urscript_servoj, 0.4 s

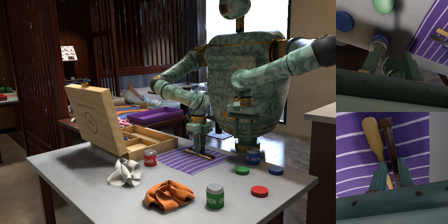R joints 74 10 -99 100 -145 98 -27, 360 17 25, -1 0 -100, -100 1 1, 22. L joints 102 51 -119 138 -131 85 -106, 313 202 112, 0 1 -100, 16 -99 0, 43. Torso joints 335. Base. Camera 1170 835 437, -61 -77 -21, -78 63 -5
servoj([1.2842, 0.1770, -1.7207, 1.7366, -2.5264, 1.7139, -0.4630]) # right
rq_move(204) # right
servoj([1.7889, 0.8985, -2.0760, 2.4142, -2.2932, 1.4825, -1.8558]) # left
rq_move(156) # left
set_torso([0.335])
set_base([0.000, 0.000, 0.0000])

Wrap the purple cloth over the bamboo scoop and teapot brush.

servoj([1.3543, 0.2087, -1.7141, 1.8285, -2.4808, 1.7474, -0.5150]) # right
servoj([1.7779, 0.8818, -2.0699, 2.4154, -2.3004, 1.4779, -1.8374]) # left
